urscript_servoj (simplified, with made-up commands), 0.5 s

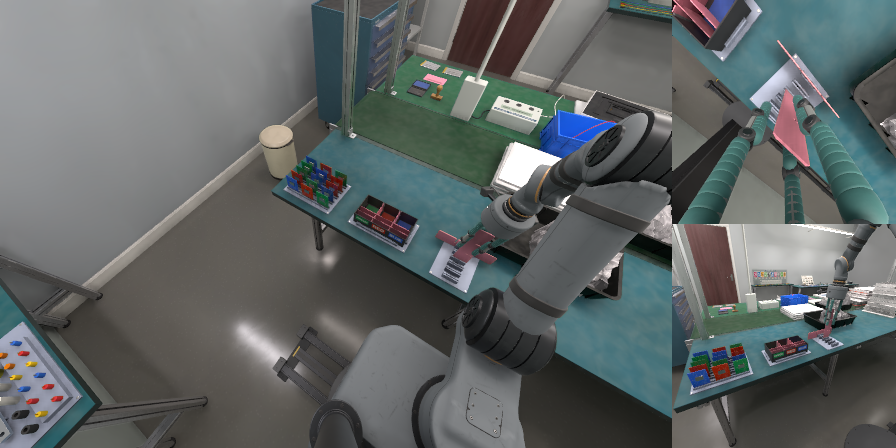R joints -6 4 29 122 4 34 73, 530 63 895, 0 10 -99, 100 1 0, 40. Torso joints 764. Base. Camera -3 208 1584, 45 30 -84, 56 -83 0
servoj([-0.1087, 0.0616, 0.5098, 2.1254, 0.0627, 0.5924, 1.2736])
rq_move(175)
set_torso([0.764])
set_base([0.000, 0.000, 0.0000])

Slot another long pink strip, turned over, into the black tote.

servoj([-0.3862, 0.0967, 0.6034, 2.0034, -0.6607, 0.7899, 2.0280])
set_base([0.000, 0.000, -0.0001])
